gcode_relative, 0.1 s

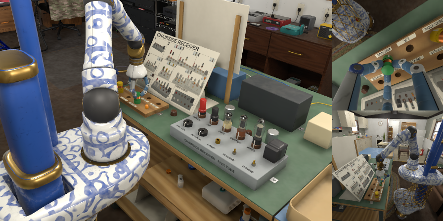R 409 314 867, 0 -1 -100, 87 49 -1, 24, tips 0 -20 146, 17 10 146, -18 10 146. Base. Camera -355 -711 1528, 59 63 -51, 74 -67 3

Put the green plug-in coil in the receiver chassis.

G91 G1 X0.2 Y0.5 Z3.1 A0.0 B0.0 C0.0 S8.5
